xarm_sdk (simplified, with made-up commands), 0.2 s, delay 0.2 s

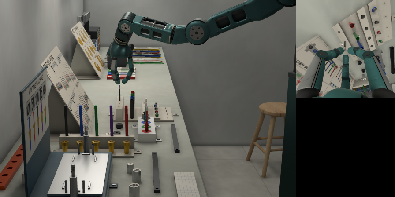R 524 437 140, -1 0 -100, -100 -8 1, 13, tips 0 -15 152, 13 8 153, -13 7 153. Base. Camera -1227 1226 564, 86 -45 -25, -46 -89 1
arm.set_servo_cartesian([523.5, 436.5, 140.4, 179.4, 0.1, -85.3])
arm.set_gripper_position(77)
arm.move_thumb(0.0, -15.0, 152.3)
arm.move_index(13.2, 7.6, 152.7)
arm.move_middle(-12.9, 7.4, 152.5)
base.move(0.0, 0.0, 0.0)

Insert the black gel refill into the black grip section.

arm.set_servo_cartesian([525.8, 437.3, 136.2, 179.8, 0.3, -85.3])
arm.set_gripper_position(75)
arm.move_thumb(0.0, -14.2, 152.3)
arm.move_index(12.4, 7.4, 152.7)
arm.move_middle(-12.9, 7.7, 152.5)
base.move(0.3, 0.0, 0.0)
